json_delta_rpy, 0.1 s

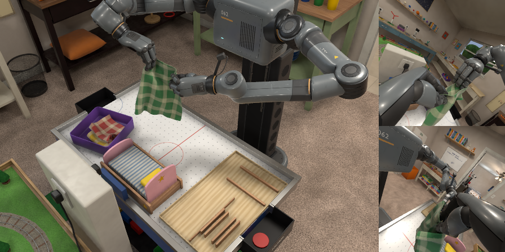R 495 -104 378, -13 18 -97, -25 95 21, 0, tips 15 37 124, 24 51 125, 6 50 126, -13 47 121. L 474 0 355, -20 -94 -28, -98 22 -1, 0, tips 15 -40 124, 24 -53 126, 6 -52 124, -13 -48 121. Base. Camera 1137 750 1070, -50 -52 -69, -70 72 -4

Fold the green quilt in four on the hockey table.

{"right": {"position": {"x": -0.6, "y": -2.2, "z": -2.1}, "rotation": {"roll": -0.1, "pitch": 0.4, "yaw": -1.0}}, "left": {"position": {"x": 1.3, "y": 0.7, "z": 5.9}, "rotation": {"roll": 1.2, "pitch": -0.2, "yaw": -0.2}}}
